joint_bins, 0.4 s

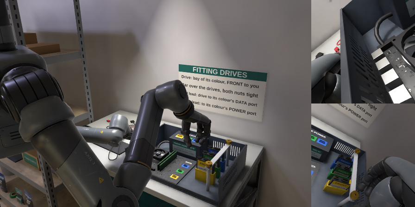R joints 12 36 -18 127 20 -90 37, 532 -218 221, 0 0 -100, 100 0 0, 26, tips 17 25 123, 25 67 124, 6 68 124, -13 40 66. L joints 5 22 -40 97 -15 -74 75, 517 163 -2, 0 0 -100, -89 -46 0, 0, tips 18 -38 107, 24 -50 108, 6 -44 72, -13 -40 63. Torso joints 713. Base. Camera 10 -790 636, 51 79 -34, 83 -55 -3

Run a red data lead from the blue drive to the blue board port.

127 128 128 129 128 128 128 70 128 127 128 128 129 128 128 129 128 128 128 129 128 129 128 133 130 124 127 0 128 128 128 128 128 128 128 128 126 128 128 126 128 128 128 128
